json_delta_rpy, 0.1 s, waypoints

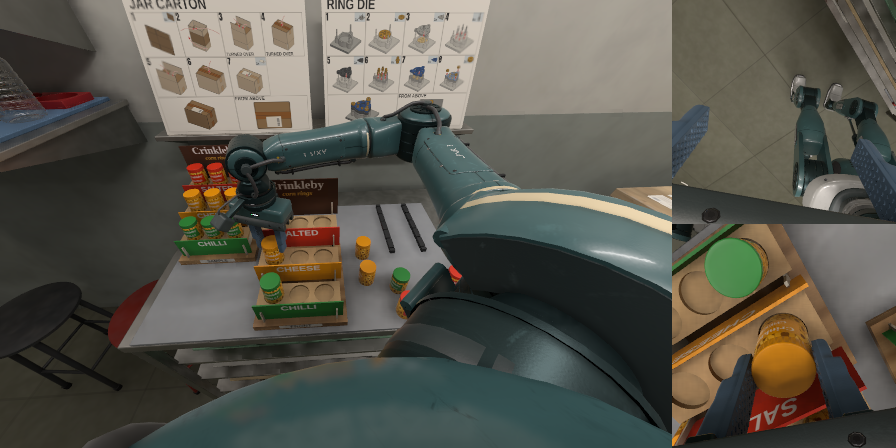R 442 -188 176, 0 0 -100, 85 52 0, 43. L 296 294 394, 0 0 -100, 0 -100 0, 110. Base. Head -43 42. Camera 90 -57 553, 54 -51 -68, -69 -73 0

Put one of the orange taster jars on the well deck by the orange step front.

{"right": {"position": {"x": 0.0, "y": -0.1, "z": 0.3}, "grip": 0.51}, "left": {"position": {"x": 0.0, "y": 0.0, "z": -0.4}}, "base": {"forward": 0.1, "left": 0.0, "turn_left": 0.0}, "head": {"pan": 0.7, "tilt": -0.1}}
